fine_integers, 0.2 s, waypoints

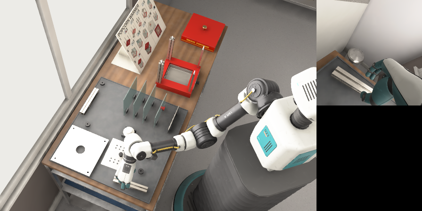R 563 -134 74, 0 0 -100, 58 82 0, 38, tips 15 20 124, 24 74 126, 6 74 126, -10 40 66, -21 39 60. Base. Camera 693 336 1583, -22 -47 -86, -95 30 8
56322,-13396,7374,-9513,-29935,-1,3840,1529,2019,12439,2355,7357,12565,627,7362,12552,-1024,4004,6627,-2101,3866,5998,0,0,0

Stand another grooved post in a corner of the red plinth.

56274,-13447,5211,-9525,-29936,-5,3830,1531,2027,12440,2357,7352,12567,624,7371,12574,-1032,3993,6627,-2081,3869,5937,4,11,1
